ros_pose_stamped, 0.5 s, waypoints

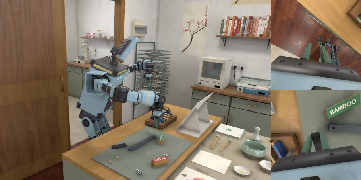R 536 -275 81, 0 0 -100, -18 -98 0, 27. L 341 307 241, 0 0 -100, 1 -100 0, 30. Base. Camera 717 -1746 742, -23 94 -26, 97 25 4
right_pose: {position: {x: 0.5360, y: -0.2749, z: 0.0806}, orientation: {x: 0.996, y: -0.091, z: -0.001, w: 0.002}}
right_gripper: {position: 0.0274}
left_pose: {position: {x: 0.3415, y: 0.3067, z: 0.2409}, orientation: {x: -1.000, y: -0.004, z: 0.002, w: 0.000}}
left_gripper: {position: 0.0300}
base: {forward: 0.0000, left: 0.0000, turn_left: 0.000}

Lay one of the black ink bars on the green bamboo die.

right_pose: {position: {x: 0.5434, y: -0.2266, z: 0.1615}, orientation: {x: 0.994, y: -0.108, z: 0.020, w: 0.016}}
right_gripper: {position: 0.0236}
left_pose: {position: {x: 0.3414, y: 0.3068, z: 0.2407}, orientation: {x: -1.000, y: -0.004, z: 0.002, w: 0.001}}
base: {forward: -0.0001, left: 0.0000, turn_left: 0.000}
